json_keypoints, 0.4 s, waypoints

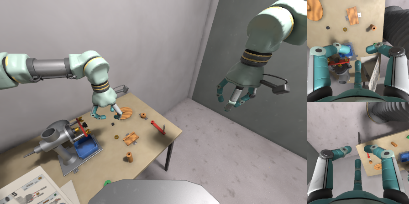R 424 -266 1198, 0 1 -100, 7 100 1, 38, tips 0 -27 146, 24 13 147, -24 14 146. L 468 201 1080, 0 0 -100, -46 -89 0, 42, tips 0 29 132, 25 -14 133, -25 -14 133. Base. Camera 110 2 1468, 76 1 -65, 1 -100 0
{"right": {"points": [423.5, -266.5, 1318.2, 421.7, -294.6, 1198.0, 425.7, -237.0, 1198.4], "thumb": [0.0, -26.5, 146.4], "index": [23.6, 12.9, 146.8], "middle": [-23.5, 13.8, 146.3]}, "left": {"points": [467.9, 200.4, 1199.8, 453.5, 173.0, 1079.7, 482.1, 228.3, 1079.8], "thumb": [0.0, 29.3, 132.2], "index": [25.2, -14.4, 132.9], "middle": [-25.2, -14.4, 132.9]}, "base": [0.0, 0.0, 0.000]}

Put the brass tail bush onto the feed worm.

{"right": {"points": [424.3, -266.5, 1317.9, 422.4, -294.6, 1197.7, 426.3, -237.1, 1198.1], "thumb": [0.0, -26.6, 146.4], "index": [23.7, 13.0, 146.8], "middle": [-23.6, 13.7, 146.2]}, "left": {"points": [468.5, 200.4, 1199.5, 454.0, 172.8, 1079.5, 482.8, 228.5, 1079.6], "thumb": [0.0, 29.8, 132.4], "index": [25.0, -13.8, 132.7], "middle": [-25.0, -13.8, 132.7]}, "base": [-1.0, 5.2, -0.021]}
